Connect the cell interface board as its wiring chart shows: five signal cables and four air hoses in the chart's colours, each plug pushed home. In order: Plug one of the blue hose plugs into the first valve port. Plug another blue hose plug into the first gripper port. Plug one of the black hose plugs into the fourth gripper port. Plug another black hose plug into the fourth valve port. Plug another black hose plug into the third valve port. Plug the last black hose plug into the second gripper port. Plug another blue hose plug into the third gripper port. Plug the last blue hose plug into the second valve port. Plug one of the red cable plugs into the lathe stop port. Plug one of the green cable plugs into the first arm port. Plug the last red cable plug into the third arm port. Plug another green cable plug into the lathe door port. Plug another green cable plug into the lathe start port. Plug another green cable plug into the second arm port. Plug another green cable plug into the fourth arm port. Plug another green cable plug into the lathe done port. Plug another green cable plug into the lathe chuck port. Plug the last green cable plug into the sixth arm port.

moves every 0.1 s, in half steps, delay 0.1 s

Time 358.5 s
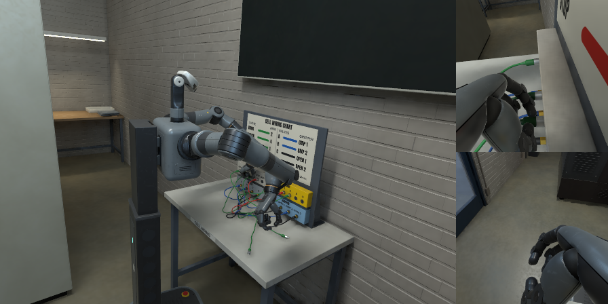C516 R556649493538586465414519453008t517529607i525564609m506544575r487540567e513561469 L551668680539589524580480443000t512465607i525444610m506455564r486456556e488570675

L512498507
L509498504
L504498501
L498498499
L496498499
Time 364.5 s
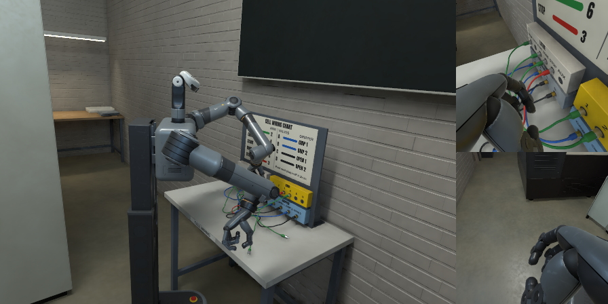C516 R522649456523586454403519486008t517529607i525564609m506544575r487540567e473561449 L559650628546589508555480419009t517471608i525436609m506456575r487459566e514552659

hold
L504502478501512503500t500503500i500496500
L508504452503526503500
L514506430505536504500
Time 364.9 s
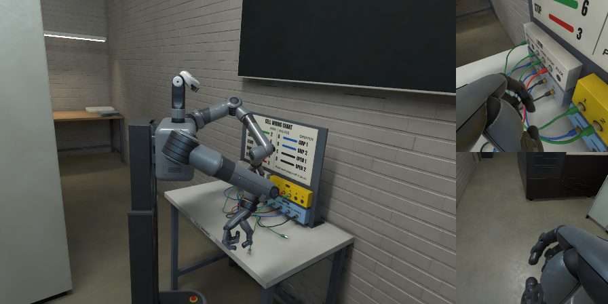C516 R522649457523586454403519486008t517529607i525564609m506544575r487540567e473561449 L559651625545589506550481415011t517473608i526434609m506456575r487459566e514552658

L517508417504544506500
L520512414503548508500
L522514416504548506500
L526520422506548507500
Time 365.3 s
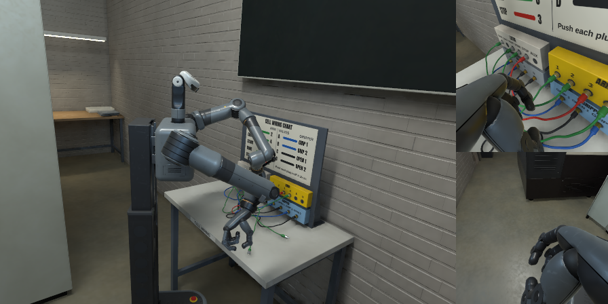C516 R522649456523586454403519486008t517529607i525564609m506544575r487540567e473561449 L563653607541591495520486403013t517474608i526433609m506456575r487459566e519554647

L532528422507548505500
L538536424505548504500
L543542428505548504500
L549548435506550502500
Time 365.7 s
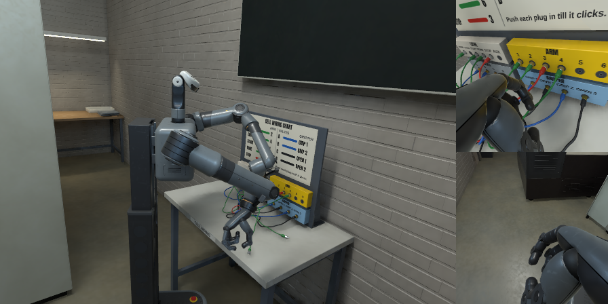C516 R522649456523586454403519486008t517529607i525564609m506544575r487540567e473561449 L570660589533593486485491402013t517474608i526433609m506456575r487459566e524559635

L552554438506548502500
L547564445506544502500
L542572452506538500500
L527578468504526500500
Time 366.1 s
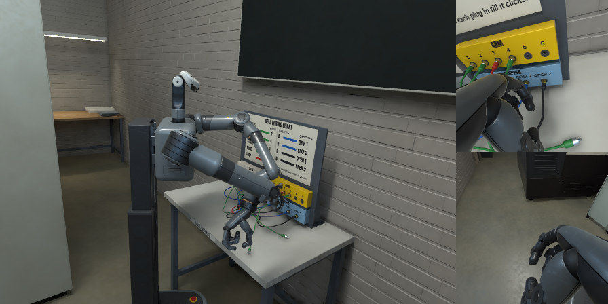C516 R522649456523586454403519486008t517529607i525564609m506544575r487540567e473561449 L580673576525595481452495412013t517474608i526433609m506456575r487459566e526569624

L512580485500512500500
L503572497498504499500
L501554503
L499530502
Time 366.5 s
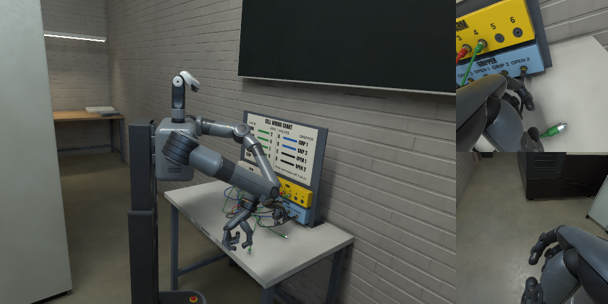C516 R522649456523586454403519486008t517529607i525564609m506544575r487540567e473561449 L583689572523595480445496417013t517474608i526433609m506456575r487459566e526583618

hold
hold
hold
L511524494
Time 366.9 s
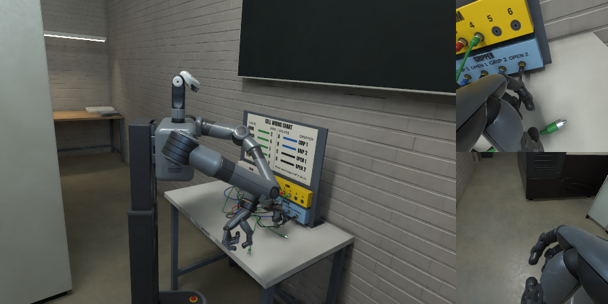C516 R522649456523586454403519486008t517529607i525564609m506544575r487540567e473561449 L583691572524595480445496417013t517474608i526433609m506456575r487459566e526586617

L521548484500498500500
L519554484
L513546488
L506538496
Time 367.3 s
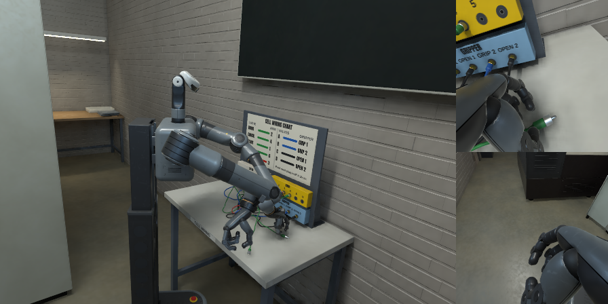C516 R522649456523586454403519486008t517529607i525564609m506544575r487540567e473561449 L587700570523595480446496416013t517474608i526433609m506456575r487459566e523595612

L500530500
L500518500
hold
L500502500500498500500
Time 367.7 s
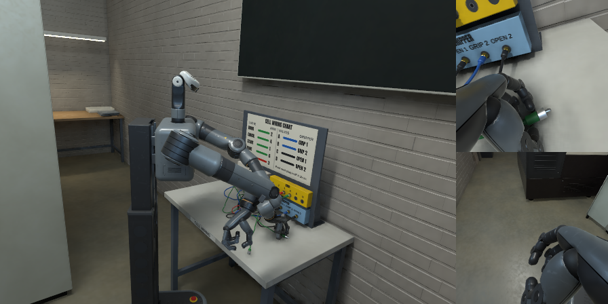C516 R522649456523586454403519486008t517529607i525564609m506544575r487540567e473561449 L587705569524595480446496416013t517474607i526433609m506456575r487459566e521601610

hold
hold
L499500502t501498501i500503500
L499498504t500496501i499505500
Lt500496500i500505500
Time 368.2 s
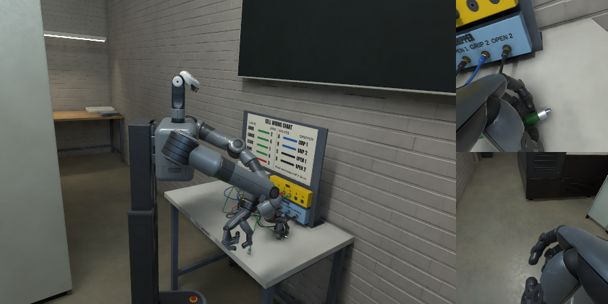C516 R522649456523586454403519486008t517529607i525564609m506544575r487540567e473561449 L587705569524595480446496416013t517474607i526433609m506456575r487459566e521601609

Lt500497500i500505500
Li500505500
Lt500498500i500505500
Lt500498500i500505500
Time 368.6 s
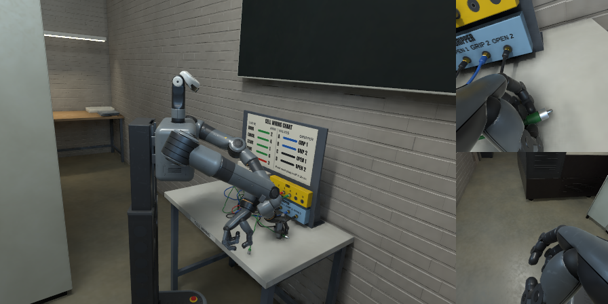C516 R522649456523586454403519486008t517529607i525564609m506544575r487540567e473561449 L587705570524595480446496416005t517469608i525440609m506456575r487459566e521601610

Lt500502500i500501500
Lt501495497i500506496m500500499r500500499
Lt502487493i499512491m500500497r500500497
Lt503481490i499516488
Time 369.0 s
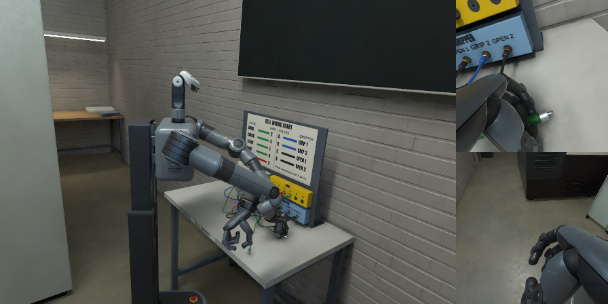C516 R522649456523586454403519486008t517529607i525564609m506544575r487540567e473561449 L587705570524595480446496416003t517469607i525443609m506456575r487459566e521601610

Lt503483492i499515490m500500497r500500497
Lt504483493i499516490m500500497r500500497
Lt504484493m500500497
Lt505483493i499517490m500500497r500500497
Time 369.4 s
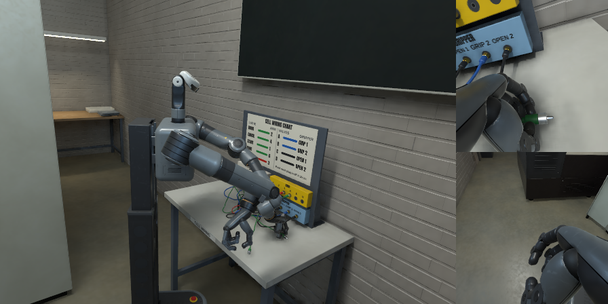C516 R522649456523586454403519486008t517529607i525564609m506544575r487540567e473561449 L587705570524595480446496416000t515465605i525445607m506456571r487459562e521601610

Lt505483492m500500497
Li499517489m500500497r500499497
hold
Lt506482492i499518488m500500497r500499498
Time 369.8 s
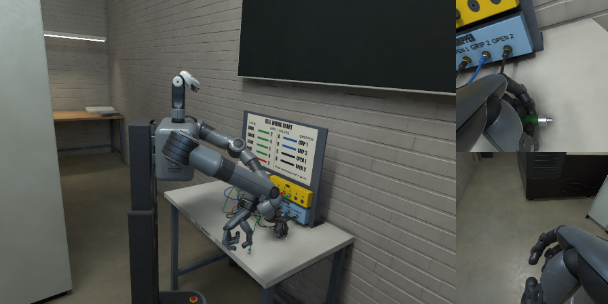C516 R522649456523586454403519486008t517529607i525564609m506544575r487540567e473561449 L587705570524595480446496416000t514465606i525445608m506456567r487459559e521601610

hold
hold
hold
hold
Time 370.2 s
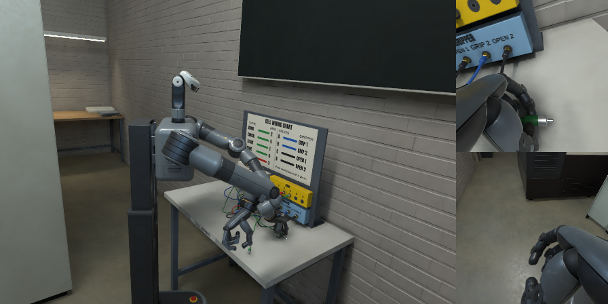C516 R522649456523586454403519486008t517529607i525564609m506544575r487540567e473561449 L587705570524595480447496416000t514465606i525445609m506456564r487458557e521601610

hold
hold
L500500500
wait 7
L500484500
L500464500
L496446505500498500500
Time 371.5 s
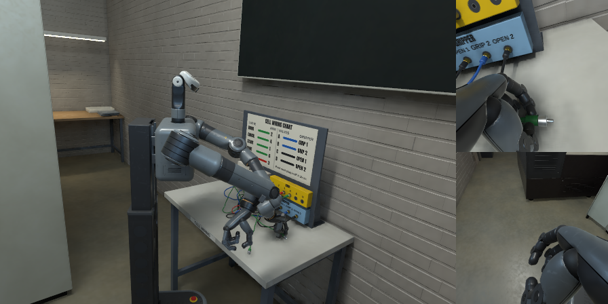C516 R522649456523586454403519486008t517529607i525564609m506544575r487540567e473561449 L587704570524595480446496416000t514465606i525446609m506456564r487458557e522600610

L486438509500496500500
L468432518500488500500
L451432526500480500500
L438434532499476502500
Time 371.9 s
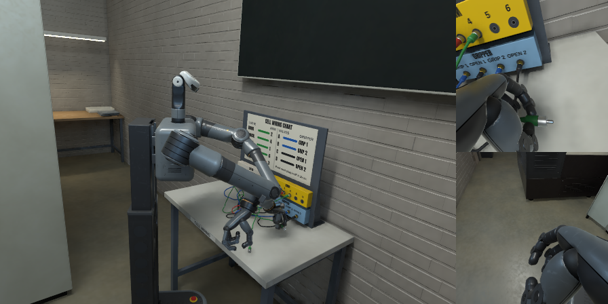C516 R522649456523586454403519486008t517529607i525564609m506544575r487540567e473561449 L583691572525595481450496413000t514465606i525446609m506456564r487458557e525587615

L431438534499476502500
L431438535501474503500
L430438537501472503500
L429440535499472502500
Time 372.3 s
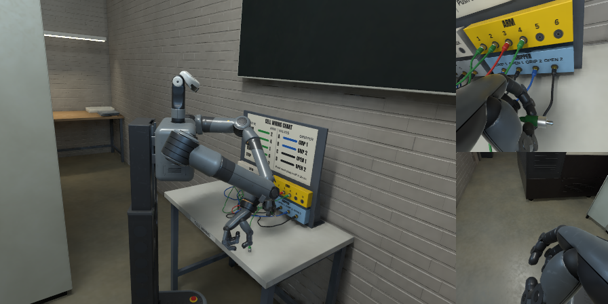C516 R522649456523586454403519486008t517529607i525564609m506544575r487540567e473561449 L569677579528595485466495406000t513464606i525446609m506456564r487458557e526573623

L429440535499472502500
L428438537501472503500
L430440537501472503500
L432444543501472503500
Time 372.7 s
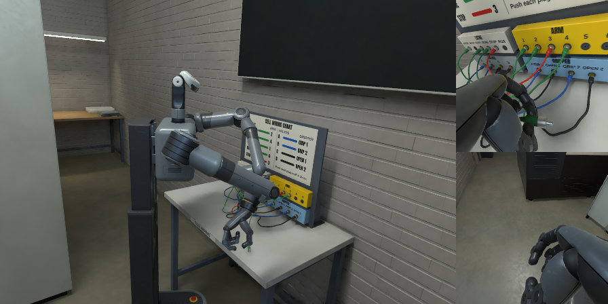C516 R522649456523586454403519486008t517529607i525564609m506544575r487540567e473561449 L554663586530595490486494401000t513464606i525446609m506456564r487458557e525562631

L433448551499472502500
L437456564499470502500
L445468575501468503500
L456482586501470503500
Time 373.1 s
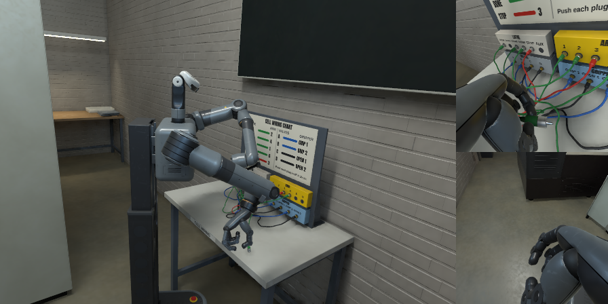C516 R522649456523586454403519486008t517529607i525564609m506544575r487540567e473561449 L540652598531595495507493400000t513464606i525446609m506456564r487458557e521554641

L467494592500470500500
L472502596499472502500
L473504597499472502500
L474506595500472500500
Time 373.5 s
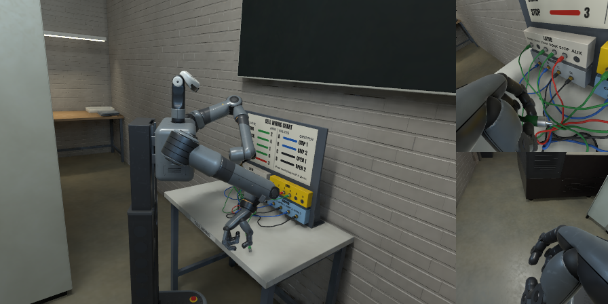C516 R522649456523586454403519486008t517529607i525564609m506544575r487540567e473561449 L532650617531595501528492404000t513464606i525446609m506456564r487458557e514551658

L474506595500474500500
L476506596501474503500
L476504596501474503500
L476504596500474500500
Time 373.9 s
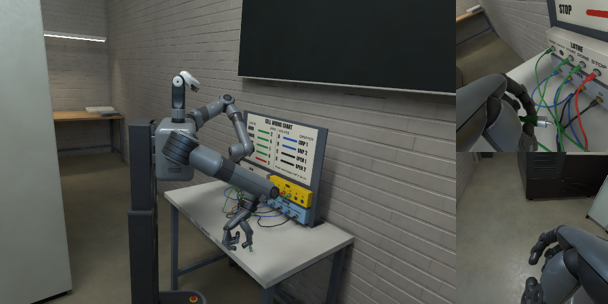C516 R522649456523586454403519486008t517529607i525564609m506544575r487540567e473561449 L526651639529595506547491412000t513464606i525446609m506456564r487458557e502551674

L477506594500474500500e420514563
L475506593500474500500e412528562
L476504596500474500500e409528553
L479506595500474500500e417522539
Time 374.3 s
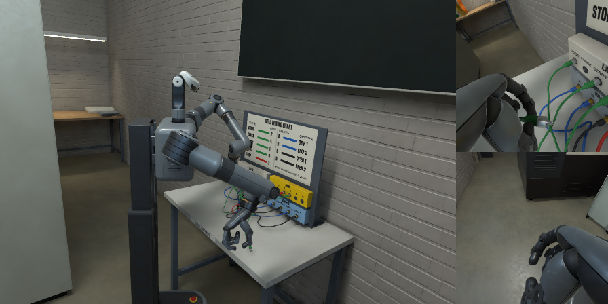C516 R522649456523586454403519486008t517529607i525564609m506544575r487540567e473561449 L521653660528595511563491423000t513464606i525446609m506456564r487458557e483554688

L480512591502474501500e429522528
L493524581502480501500
L509536566500486500500
L524546548500492500500
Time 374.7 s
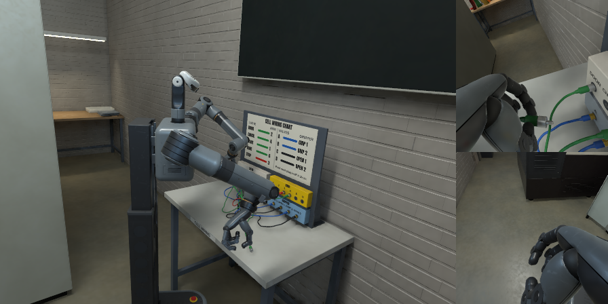C516 R522649456523586454403519486008t517529607i525564609m506544575r487540567e473561449 L518656680525596515576491435000t513464606i525446609m506456564r487458557e468559695

L531552531
L530546518
L522534510
L510518506
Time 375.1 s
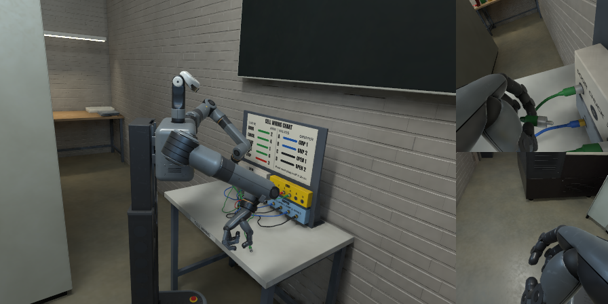C516 R522649456523586454403519486008t517529607i525564609m506544575r487540567e473561449 L524666688524596516578491438000t513464606i525446609m506456564r487458557e476562694

hold
L500500500500500500500
hold
hold
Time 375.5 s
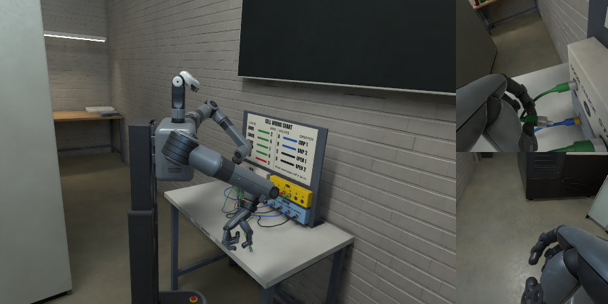C516 R522649456523586454403519486008t517529607i525564609m506544575r487540567e473561449 L525669688524596516578491438000t513464606i525446609m506456564r487458557e478563694

hold
L508500507505490498500
L516502515510480495500
L521504517510476495500
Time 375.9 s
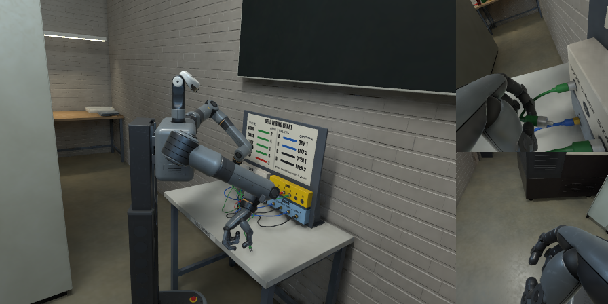C516 R522649456523586454403519486008t517529607i525564609m506544575r487540567e473561449 L526669689524595519580491441000t513464606i525446609m506456564r487458557e479563693

L523504518510474495500
L525504518513476494500
L521504517511478494500
L511502511506486496500
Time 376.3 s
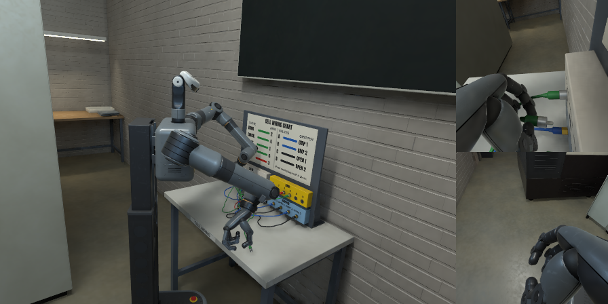C516 R522649456523586454403519486008t517529607i525564609m506544575r487540567e473561449 L531670693523592531589492456000t513464606i525446609m506456564r487458557e486566691

hold
hold
hold
hold
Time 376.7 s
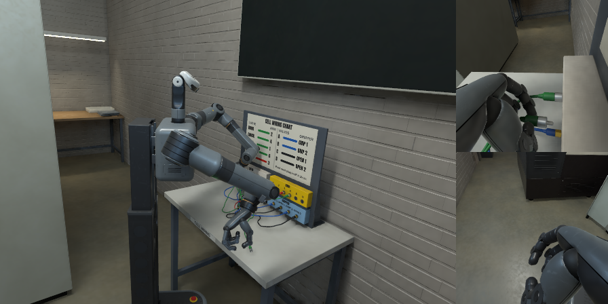C516 R522649456523586454403519486008t517529607i525564609m506544575r487540567e473561449 L532670695523591535592492462000t513464606i525446609m506456564r487458557e487567690

hold
hold
L507498505501500503500
L513498511503500503500
L515500512
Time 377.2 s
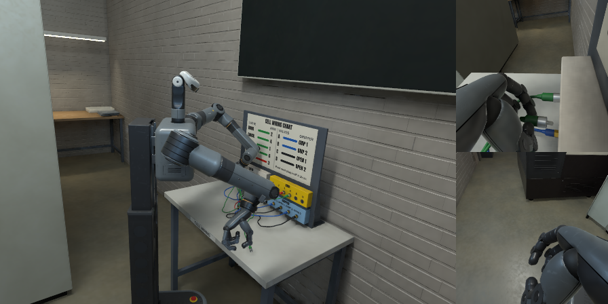C516 R522649456523586454403519486008t517529607i525564609m506544575r487540567e473561449 L533669695522591535592493462000t513464606i525446609m506456564r487458557e488567690

L513500509503500499500
L509500505507500492500
L505498504512500485500
L505498504513500482500t507482491i498519487m500499499r500499499
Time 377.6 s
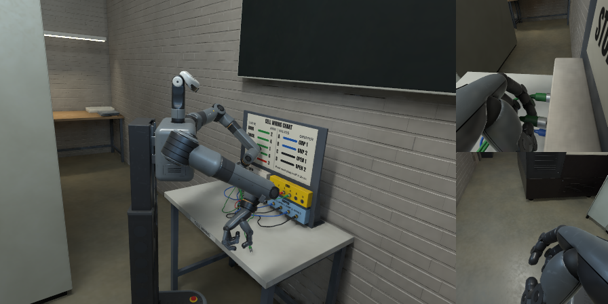C516 R522649456523586454403519486008t517529607i525564609m506544575r487540567e473561449 L535670697524589539592492461000t513464606i525446609m506456564r487458557e489568689

L505496504513498482500
L503496503509498488500
hold
L504496501501500498500
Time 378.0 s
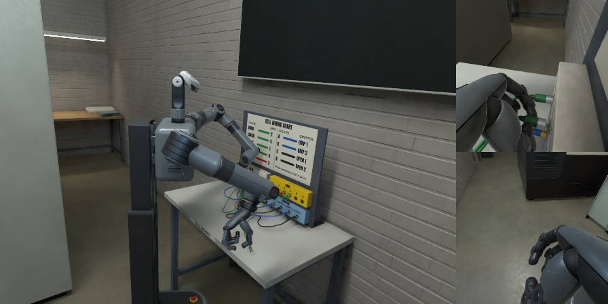C516 R522649456523586454403519486008t517529607i525564609m506544575r487540567e473561449 L535669697532583545591486461000t511463606i525446610m506455563r486457556e489567690

hold
L506496502
L509498504t509482491i499520486e506494496
L515498506
L517496506
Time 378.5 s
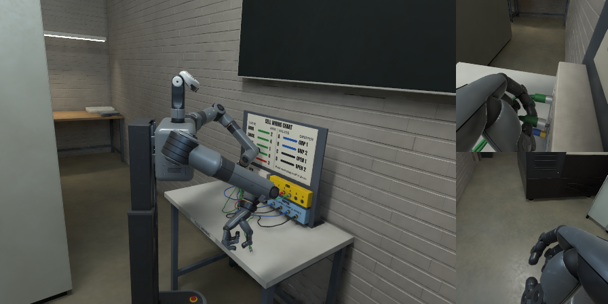C516 R522649456523586454403519486008t517529607i525564609m506544575r487540567e473561449 L536669698532583545591486461000t511463606i525446610m506455563r486457556e489567689

L519498507
L520498510
L521498508
hold
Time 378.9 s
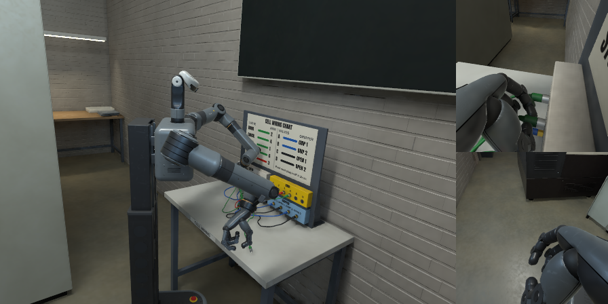C516 R522649456523586454403519486008t517529607i525564609m506544575r487540567e473561449 L537669698532583545591486462000t511463606i525446610m506455563r486457556e490567689

hold
L509498504
L504498500
L499498497
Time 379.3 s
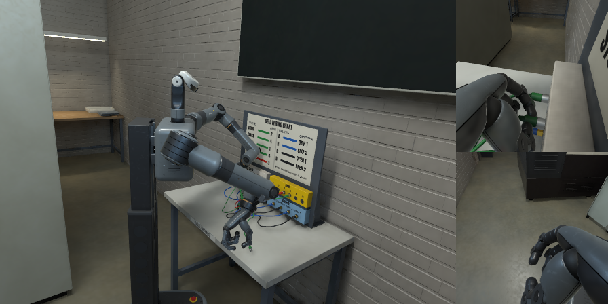C516 R522649456523586454403519486008t517529607i525564609m506544575r487540567e473561449 L537669698532583546591485462000t511463606i525446610m506455563r486457556e490567689

L497498497
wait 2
L499498497t509481490
R500500500 Lt508487493i499514489m500501503r500501502
Lt505498499i500501496m500500506r500503506
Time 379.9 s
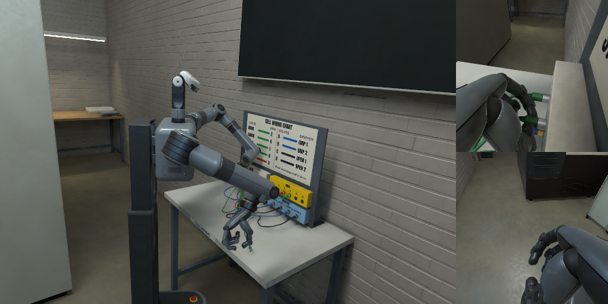C516 R522649456523586454403519486008t517529607i525564609m506544575r487540567e473561449 L537669698533583545591485461000t511463607i525446610m506455563r486457556e490567689

Lt504506501i501492498m500501509r500501506
Lt504507502i501491499m500500506r500501506
Lt505508501i501492499m500500505r500500508
Lt504506500i500496500m500500504r500500507
